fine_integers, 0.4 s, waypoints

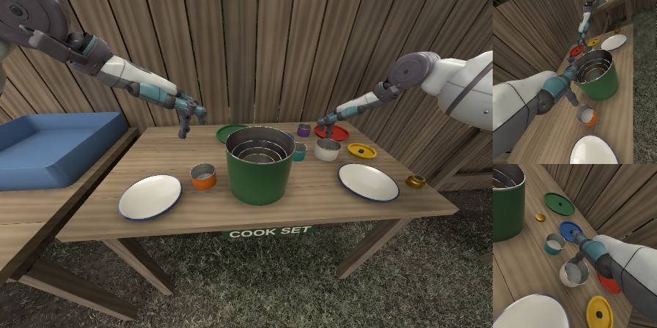R 782 -404 124, -10 -6 -99, 86 50 -11, 0, tips 73 128 91, 30 110 157, 6 161 147. L 632 160 239, 0 1 -100, -65 76 0, 0, tips 73 -128 91, 30 -86 154, 6 -161 147. Base. Head -4 39. Camera 263 -5 438, 77 -5 -63, -7 -100 0
78249,-40389,12413,-15356,-26709,1502,0,7324,12816,9090,3032,10963,15660,624,16051,14728,63246,15959,23945,-10847,29427,64,0,7320,-12808,9107,2970,-8554,15439,619,-16057,14734,0,0,0,-661,6840

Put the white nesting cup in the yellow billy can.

79021,-42348,11091,-15219,-26736,1684,0,7319,12876,9108,3028,10233,15486,621,16055,14722,63286,17438,23997,-10718,29474,64,0,7291,-12825,9099,2974,-8573,15443,612,-16054,14739,-6,-6,0,-665,6840
